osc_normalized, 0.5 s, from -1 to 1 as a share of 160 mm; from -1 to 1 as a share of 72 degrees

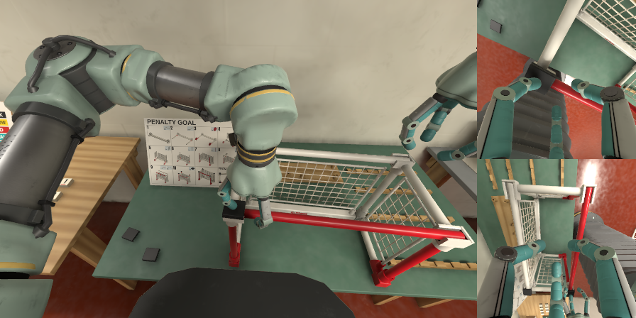R 404 -330 484, 0 0 -100, -85 52 0, 41, tips 0 -29 147, 25 15 147, -25 14 146. L 337 -11 355, 2 1 -100, 82 -57 1, 55, tips 0 35 147, 32 -18 148, -30 -17 147. Base. Head 3 44. Camera 106 2 715, 72 4 -70, 5 -100 0

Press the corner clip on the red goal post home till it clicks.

[0.004, 0.000, -0.001, 0.000, 0.000, 0.000, 0.42, 0.000, 0.000, 0.000, 0.000, 0.000, 0.000, 0.000, 0.000, 0.000, 0.074, 0.183, 0.229, -0.008, 0.004, 0.033, 0.14, 0.000, 0.014, 0.000, -0.012, 0.009, -0.015, -0.014, -0.009, 0.000, 0.000, 0.000, 0.000, 0.000, 0.000]
